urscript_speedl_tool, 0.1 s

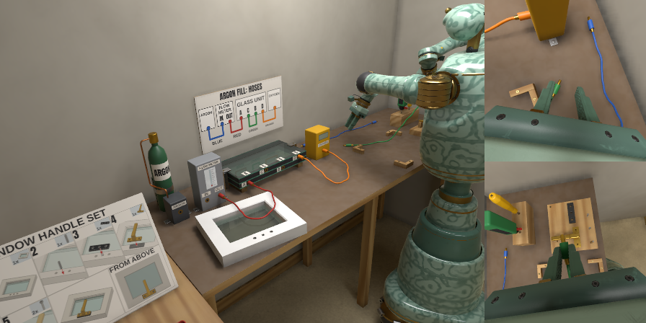R 928 482 1702, 38 86 33, 66 -1 -76, 14. L 511 638 1681, -50 87 -3, -7 -1 100, 38. Base. Camera 749, -4 43 90, 100 9 0

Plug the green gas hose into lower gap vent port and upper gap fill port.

speedl(in_tool([0.000, 0.000, 0.000, 0.00, 0.00, 0.00]), a=5) # right
rq_move(255) # right
speedl(in_tool([-0.070, -0.042, 0.113, -0.32, 0.08, 0.52]), a=5) # left
rq_move(167) # left
set_base([0.000, 0.000, 0.00])
